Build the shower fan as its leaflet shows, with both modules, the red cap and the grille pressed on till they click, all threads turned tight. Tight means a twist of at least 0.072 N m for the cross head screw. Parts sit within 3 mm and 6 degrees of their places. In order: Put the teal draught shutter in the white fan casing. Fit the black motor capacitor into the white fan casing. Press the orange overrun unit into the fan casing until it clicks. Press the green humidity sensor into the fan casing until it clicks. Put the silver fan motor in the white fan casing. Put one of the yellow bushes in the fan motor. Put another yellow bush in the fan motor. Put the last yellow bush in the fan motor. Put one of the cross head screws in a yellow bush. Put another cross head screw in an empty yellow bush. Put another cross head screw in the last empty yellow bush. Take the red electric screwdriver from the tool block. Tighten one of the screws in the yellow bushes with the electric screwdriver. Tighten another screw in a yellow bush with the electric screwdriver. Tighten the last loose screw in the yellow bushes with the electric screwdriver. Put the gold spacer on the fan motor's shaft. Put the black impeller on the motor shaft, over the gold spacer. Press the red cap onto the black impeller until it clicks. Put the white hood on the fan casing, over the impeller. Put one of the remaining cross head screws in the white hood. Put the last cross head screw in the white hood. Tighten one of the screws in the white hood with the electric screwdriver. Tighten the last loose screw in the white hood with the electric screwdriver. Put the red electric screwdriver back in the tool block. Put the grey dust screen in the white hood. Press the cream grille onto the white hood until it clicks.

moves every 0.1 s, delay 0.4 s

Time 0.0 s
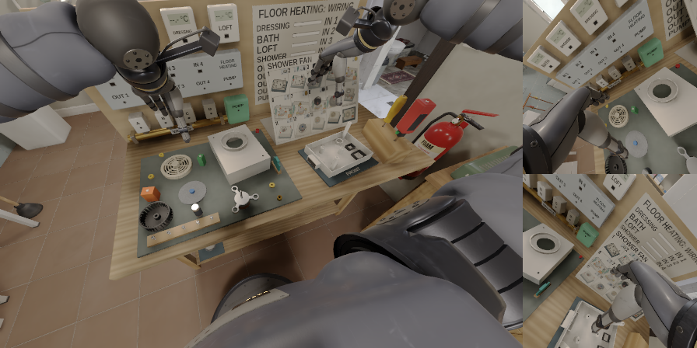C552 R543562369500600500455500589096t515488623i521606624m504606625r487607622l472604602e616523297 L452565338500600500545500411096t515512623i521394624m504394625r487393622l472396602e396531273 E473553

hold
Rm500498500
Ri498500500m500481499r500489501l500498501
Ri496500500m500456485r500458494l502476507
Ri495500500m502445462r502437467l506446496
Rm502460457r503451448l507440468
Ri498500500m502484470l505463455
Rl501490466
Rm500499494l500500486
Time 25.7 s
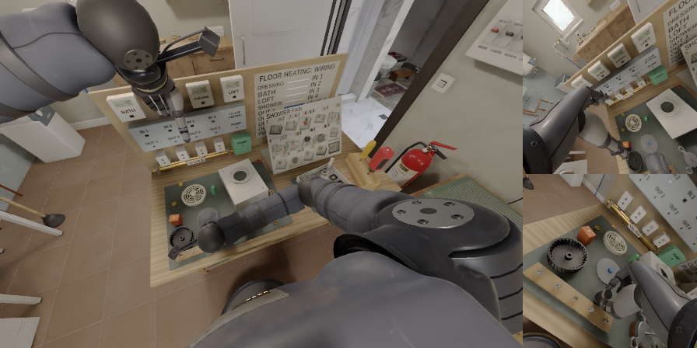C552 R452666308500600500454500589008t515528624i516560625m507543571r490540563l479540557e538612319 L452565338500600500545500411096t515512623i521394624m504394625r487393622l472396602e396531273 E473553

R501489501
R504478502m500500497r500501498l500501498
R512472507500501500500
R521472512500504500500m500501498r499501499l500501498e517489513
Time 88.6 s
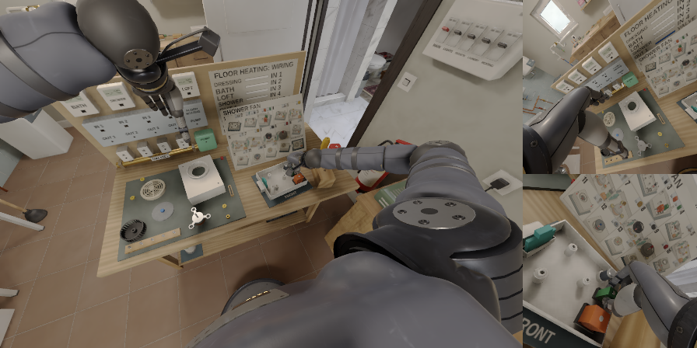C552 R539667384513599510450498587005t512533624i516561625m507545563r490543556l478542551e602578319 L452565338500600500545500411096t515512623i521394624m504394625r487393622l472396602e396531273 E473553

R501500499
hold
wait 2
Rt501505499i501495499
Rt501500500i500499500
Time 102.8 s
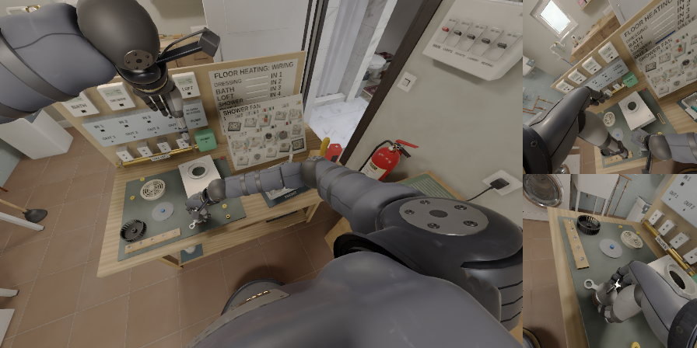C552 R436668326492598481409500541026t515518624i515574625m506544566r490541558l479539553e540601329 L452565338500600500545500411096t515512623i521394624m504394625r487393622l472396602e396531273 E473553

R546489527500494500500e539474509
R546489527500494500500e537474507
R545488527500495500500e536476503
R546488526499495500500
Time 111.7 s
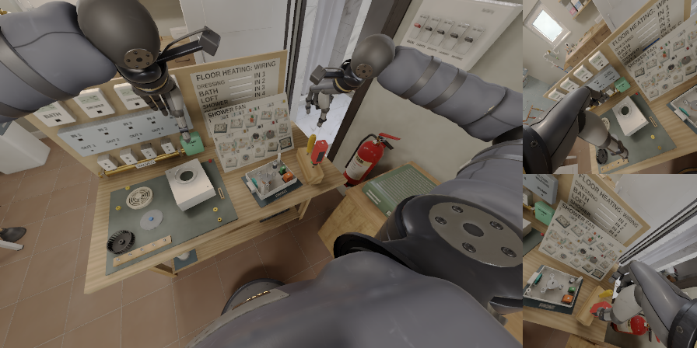C552 R542583371500600500468500595037t515511624i515582626m506544574r490540566l478539560e617552306 L452565338500600500545500411096t515512623i521394624m504394625r487393622l472396602e396531273 E473553

B500500422
L501500499 B500500424
B500500428
L499500499 B500500434
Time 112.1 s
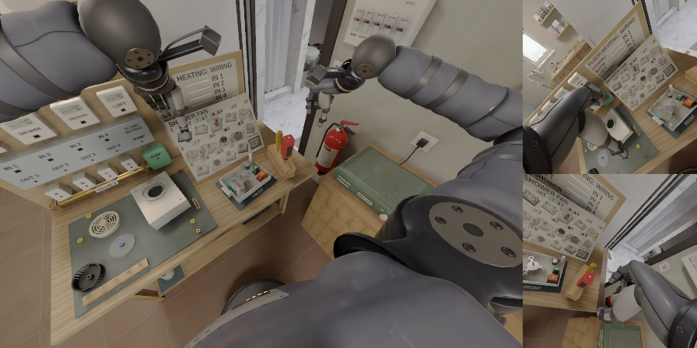C552 R542583371500600500468500595037t515511624i515582626m506544574r490540566l478539560e617552306 L452565339500600500545500411096t515512623i521394624m504394625r487393622l472396602e396531273 E473553

B500500442
R498499500 B500500452
B500500462
L498500499 B500500474
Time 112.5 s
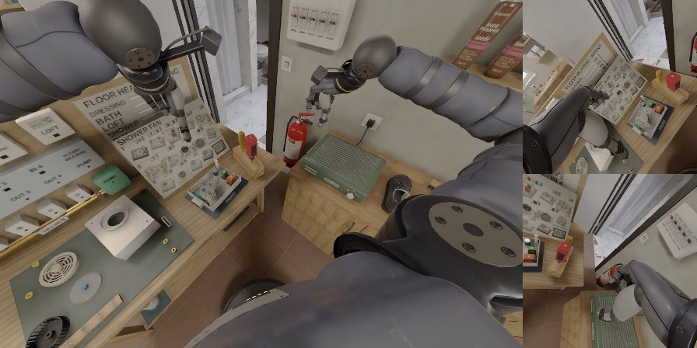C552 R542583371500600500468500595037t515511624i515582626m506544574r490540566l478539560e617552306 L452565339500600500545500411096t515512623i521394624m504394625r487393622l472396602e396531273 E473553

R498500500 B500500486
R497500500 L498500499
hold
hold
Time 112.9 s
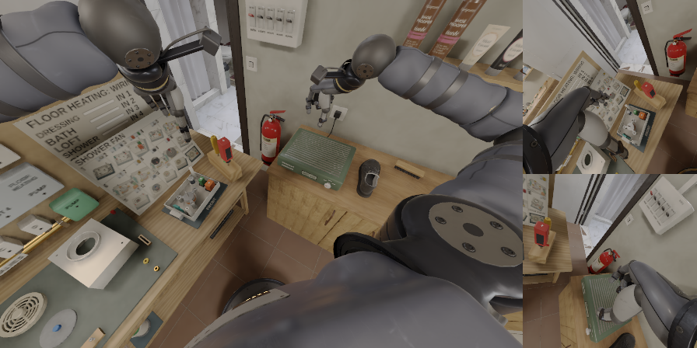C552 R542583371500600500468500595037t515511624i515582626m506544574r490540566l478539560e617552306 L452565339500600500545500411096t515512623i521394624m504394625r487393622l472396602e396531273 E473553

hold
hold
E502500
E519499
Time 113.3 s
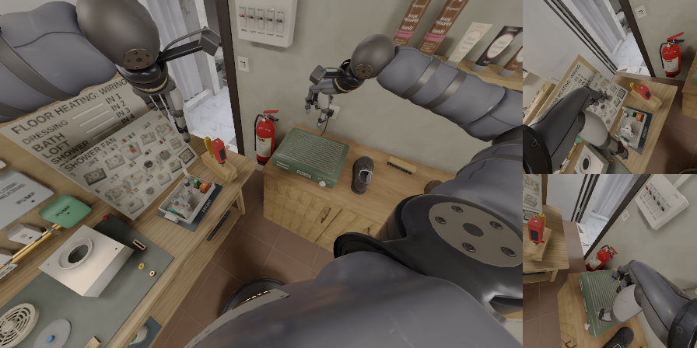C552 R541583371500600500468500595037t515511624i515582626m506544574r490540566l478539560e617552307 L452565338500600500545500411096t515512623i521394624m504394625r487393622l472396602e396531273 E473553

E548496
E580494
E603492
E608492
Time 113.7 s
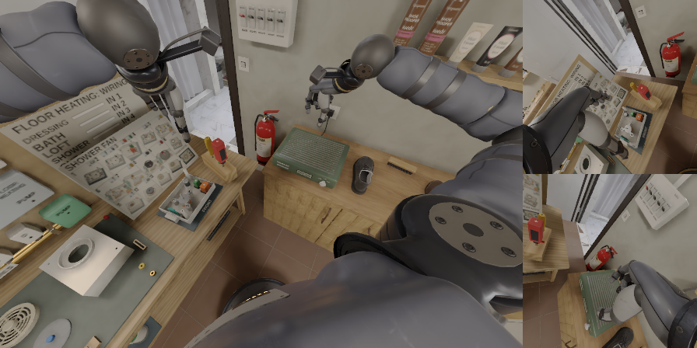C552 R541583371500600500468500595037t515511624i515582626m506544574r490540566l478539560e617552306 L452565338500600500545500411096t515512623i521394624m504394625r487393622l472396602e396531273 E473553

E592493
E560496
hold
hold
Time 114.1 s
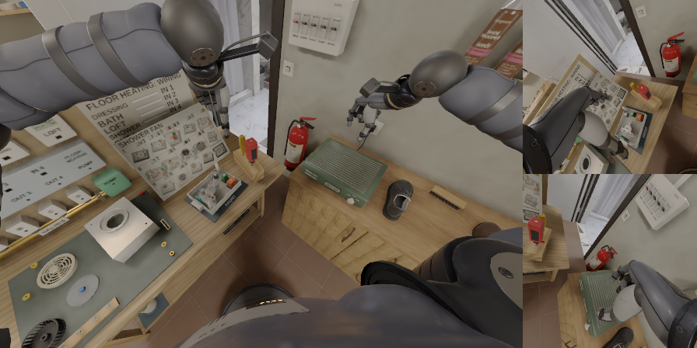C551 R578583354500600500495500600037t515511624i515582626m506544574r490540566l478539560e633552271 L483565347500600500519500402096t515512623i521394624m504394625r487393622l472396602e411532300 E489551

hold
hold
hold
hold
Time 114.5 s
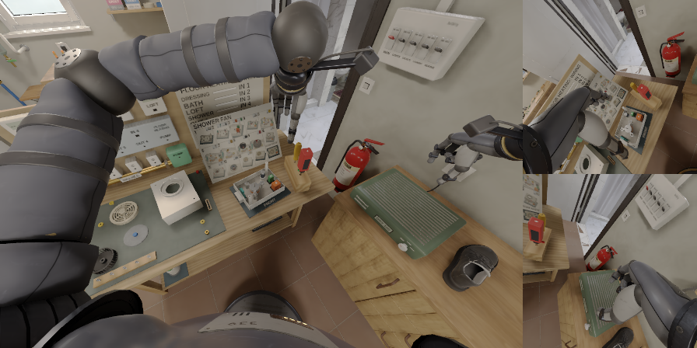C550 R612584323500600500527500596037t515511624i515582626m506544574r490540566l478539560e638553227 L520566346500600500487500401096t515512623i521394624m504394625r487393622l472396602e436532324 E507550

hold
Li499500500m500505500r500501500
Li497500500m500529496r500518501l500506503
Li496500500m501553477r501548490l503533506
Li496500500m502551460r502562461l507559489
Li497500500m502530456r502542450l507555460
Lr501516463l502528455
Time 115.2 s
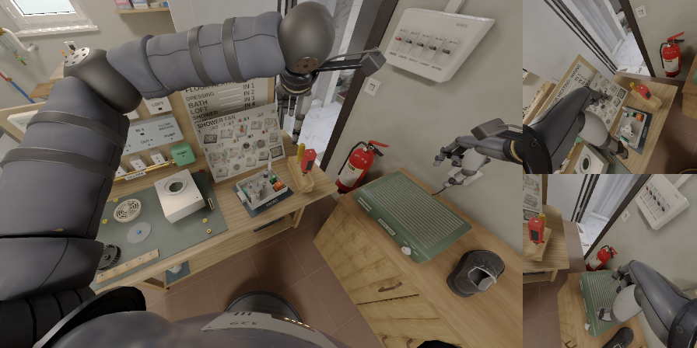C550 R613584322500600500528500596037t515511624i515582626m506544574r490540566l478539560e638553225 L521566346500600500486500401096t515512623i520394624m504398625r488395622l472396602e438532324 E508550

Lr501502482l501504471
Ll501499490
L499500500t500497501i500503501m500500499r500500495l501500496
L494498500500499500500t500489501i500511501
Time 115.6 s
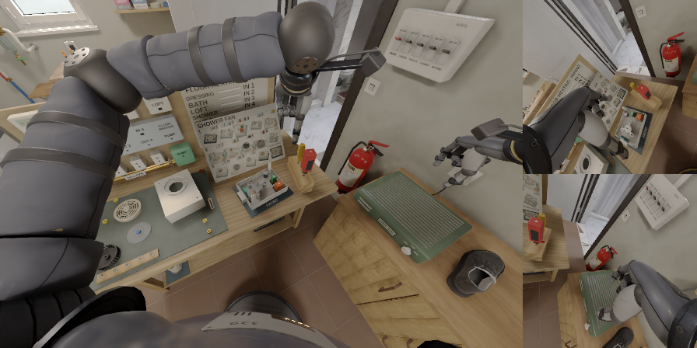C550 R613584322500600500528500596037t515511624i515582626m506544574r490540566l478539560e638553225 L521566346500600500486500401072t515512623i516395624m506456580r489459578l478462579e438532324 E508550

L487496501500498500500t500489501i500512501l500500499
L475504501500495500500t500488500i500511500
L462516502500493500500t500489500i500510500
L455524503500492500500t500487500i500511500
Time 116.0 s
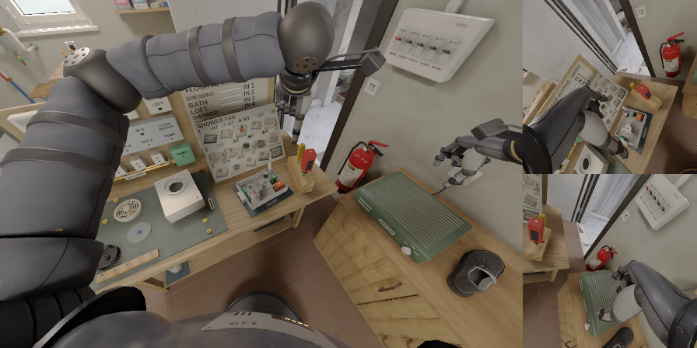C550 R613584322500600500528500596037t515511624i515582626m506544574r490540566l478539560e638553225 L521566346500600500486500401069t515511624i515398625m506456575r490460567l479461560e437532324 E508550

L452525503500491500500t500487500i500511500
L452526503500491500500t500489500i500511500e459513489
L453526502500491501500t500490500i500512500
L453525502500491501500t500491500i500506500
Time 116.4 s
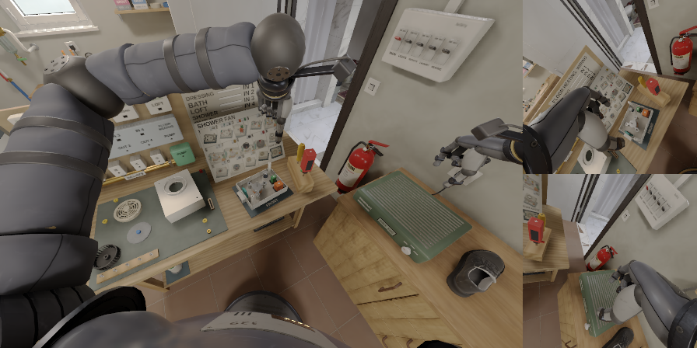C550 R613584322500600500528500596037t515511624i515582626m506544574r490540566l478539560e638553225 L508569347500600500494500400044t515494624i515414626m506456574r490460566l479461559e429534324 E508550

L453525503499491500500t500496500i500503500
L452525503499491500500t500496499i500509498m500500499r500500499
L452526503500491501500t500499500i500503500m499500500r500499500e464512477
L453526503500492501500t500495499i500506499m500500499
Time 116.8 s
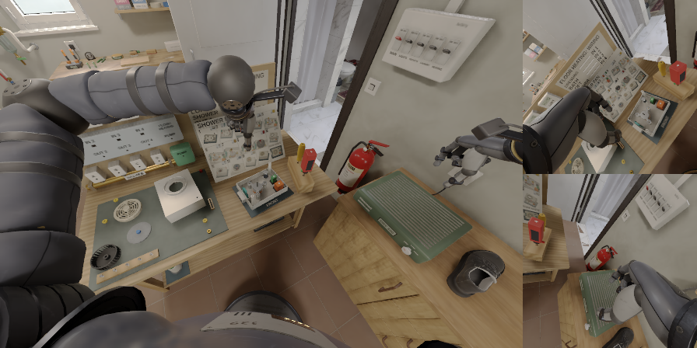C550 R613584322500600500528500596037t515511624i515582626m506544574r490540566l478539560e638553225 L488580348500600501508501400023t515480624i516429626m506456574r490460566l479461559e411541319 E508550

L453525502500492500500t501484496i502513496m500500498r500499498l500499498
L453525502500491500500t500499500i500498500m500500501r500501500l501500500
L453525503500491500500i499493501r500500501l500500501
L453525503500491500500r500500501
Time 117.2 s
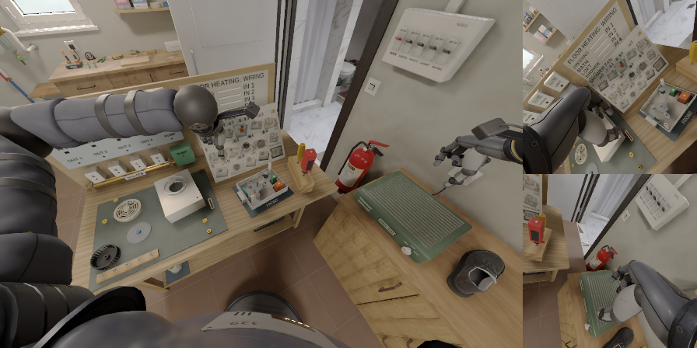C550 R613584322500600500528500596037t515511624i515582626m506544574r490540566l478539560e638553225 L467592349500600500521500402016t515476624i516434625m506457574r490460566l479461559e395548311 E508550

L452525503500491501500i499497501e476504469
L452526503500491501500
L453525503501491500500
L453525502501491500500
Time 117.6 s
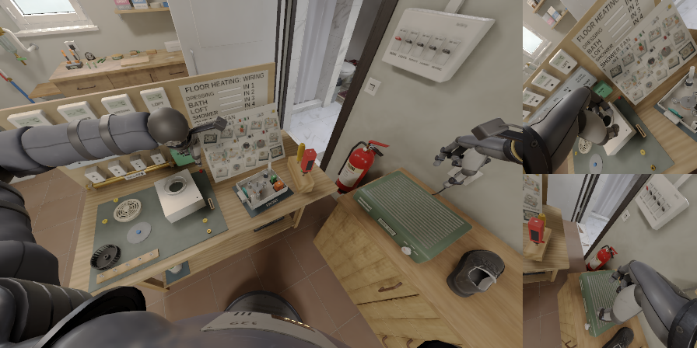C550 R613584322500600500528500596037t515511624i515582626m506544574r490540566l478539560e638553225 L447603351500600500533500406012t515472624i516434625m506457575r490460566l479461560e381553298 E508550

L453525502500491500500
L453525503500491500500
L453525503500491500500
L453525503501491501500
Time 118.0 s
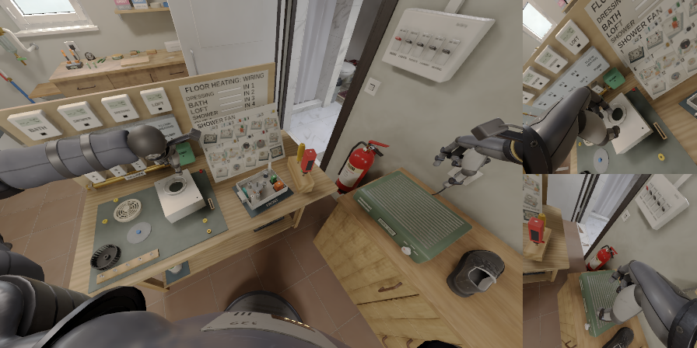C550 R613584322500600500528500596037t515511624i515582626m506544574r490540566l478539560e638553225 L426614352500600500546500411015t515474624i515432626m506457575r490460566l478461560e372556285 E508550

L453525503501491501500
L452525502500491500500
L452525502500491500500
L453526503500491500500
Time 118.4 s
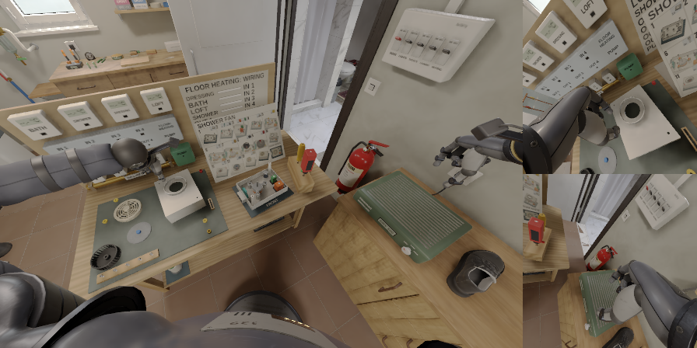C550 R613584322500600500528500596037t515511624i515582626m506544574r490540566l478539560e638553225 L406625353500600500557500418015t515474624i515432626m506457575r490460566l478461560e367557275 E508550

L453526503501491500500
L453525503501491501500
L453524503500491501500
L454525503500491500500e503503509
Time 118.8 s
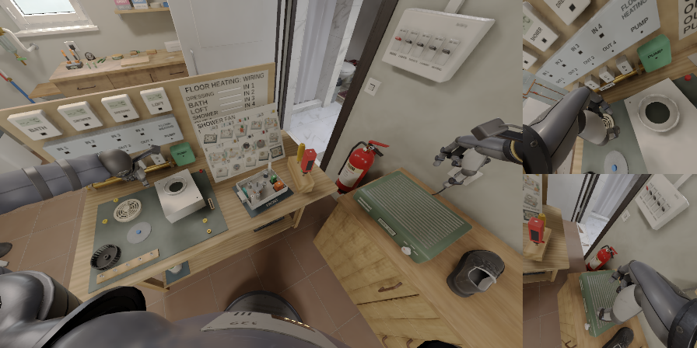C550 R613584322500600500528500596037t515511624i515582626m506544574r490540566l478539560e638553225 L385636355500600500568500426015t515474624i515432626m506457575r490460566l478461560e366558270 E508550

L453525502501491500500
L453524503501491501500
L453526502500491501500
L456524503500492500500
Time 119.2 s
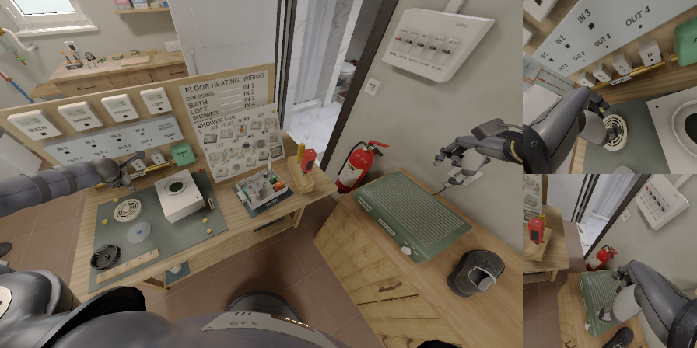C550 R613584322500600500528500596037t515511624i515582626m506544574r490540566l478539560e638553225 L364647356500600500577500436015t515474624i515432626m506457575r490460566l478461560e366560271 E508550

L460521503500493500500
L468517502500494501500
L477512502501495501500
L488506501
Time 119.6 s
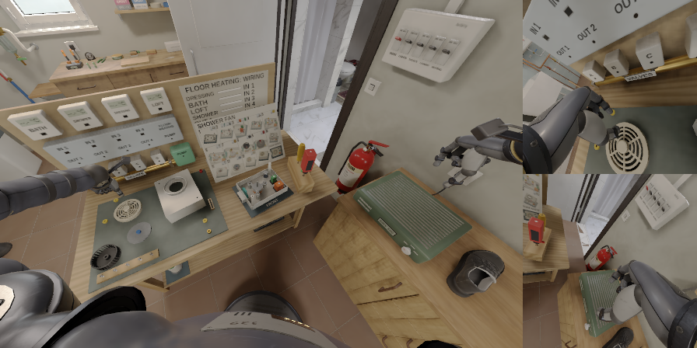C550 R613584322500600500528500596037t515511624i515582626m506544574r490540566l478539560e638553225 L344658357500600500585500447015t515474624i515432626m506457575r490460566l478461560e369563277 E508550

L496502500
hold
hold
hold
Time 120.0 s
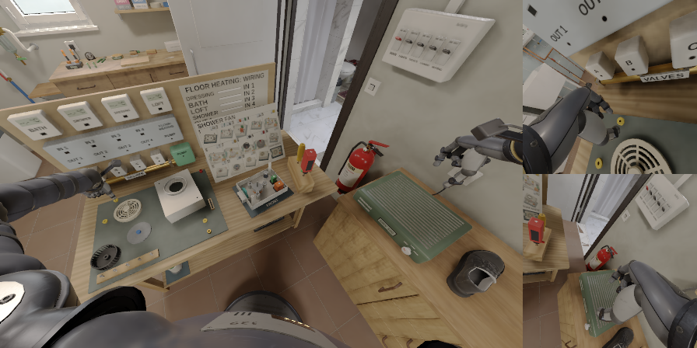C550 R613584321500600500528500596037t515511624i515582626m506544574r490540566l478539560e638553225 L331665358500600501589501454015t515474624i515432626m506457575r490460566l478461560e373570283 E508550

hold
hold
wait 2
L499508501
L499516501499500500500
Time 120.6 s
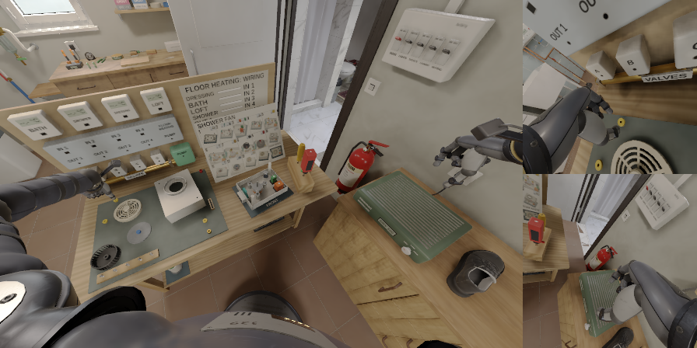C550 R613584322500600500528500596037t515511624i515582626m506544574r490540566l478539560e638553225 L331665358499600501589501454015t515474624i515432626m506457575r490460566l478461560e373571284 E508550

L500519501
L500517501e510510510
L500514500
L500509500
L500505499
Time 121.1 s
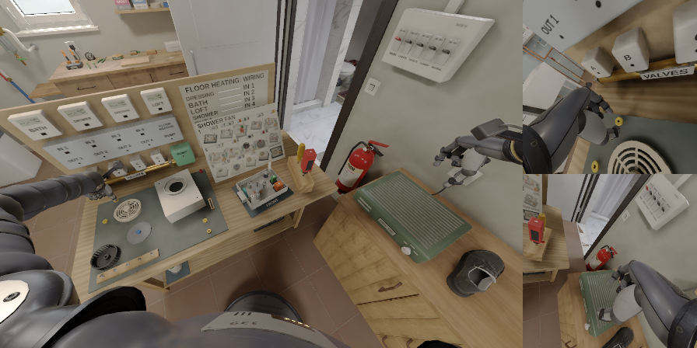C550 R613584322500600500528500596037t515511624i515582626m506544574r490540566l478539560e638553225 L331670359499600500589501454015t515474624i515432626m506457575r490460566l478461560e375573286 E508550

hold
hold
hold
hold
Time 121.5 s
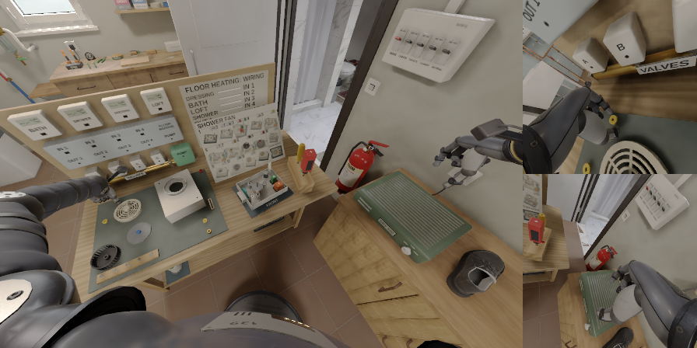C550 R613584322500600500528500596037t515511624i515582626m506544574r490540566l478539560e638553225 L331675359499600500589501454015t515474624i515432626m506457575r490460566l478461560e379577289 E508550

Lt500500501
L499500500t500497501i500505500
Lt500496500i500506500
Lt500494500i500506500
Lt500494500i501506500
Lt500495500i501506500
Lt500497499i500504499m500500499
